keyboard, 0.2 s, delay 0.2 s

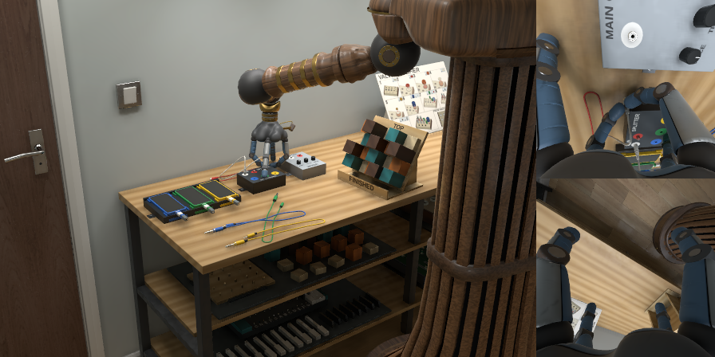R 885 655 2240, 0 100 0, -93 0 -38, 195, tips 0 -110 179, 109 0 179, 0 109 179, -109 0 179. L -4 910 2227, -2 99 -15, 99 0 -12, 3, tips 0 11 162, 134 0 167, 3 -12 163, -135 0 167. Base. Camera 938, 0 39 92, 100 1 0

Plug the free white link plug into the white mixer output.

L> s1 x3 index 1 0 -1
